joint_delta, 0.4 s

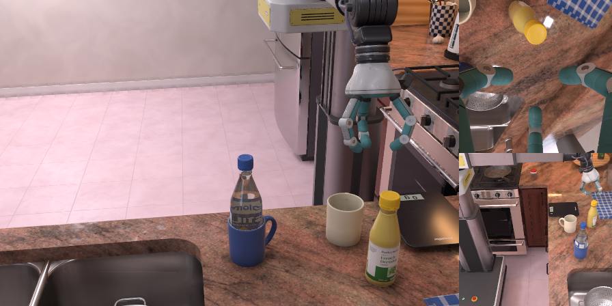R joints -88 225 225 0 -71 0, 91 970 292, 2 33 -94, 4 94 33, 58, tips 0 -36 138, 32 19 138, -32 18 138. Torso joints 959. Camera 409 1770 694, -7 -89 -44, -100 9 -3

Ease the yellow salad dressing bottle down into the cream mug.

R478504504500518501499t500500500i499499499m500500500
